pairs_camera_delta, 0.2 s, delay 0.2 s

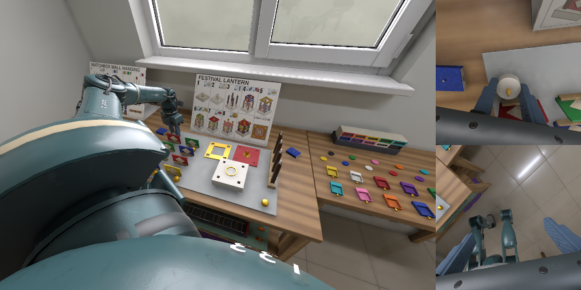R 386 120 82, 0 74 67, 66 50 -56, 110. L -221 -61 808, 0 75 66, 79 40 -46, 35. Base. Head 48 42. Camera 526, 0 -74 -67

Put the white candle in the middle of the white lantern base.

R: position x=+0 y=+0 z=+0 | L: position x=+20 y=-30 z=-52 rotation rx=+0.0 ry=+0.0 rz=-0.1 grip=-35 | base forward=+0 left=+0 turn_left=+0.0
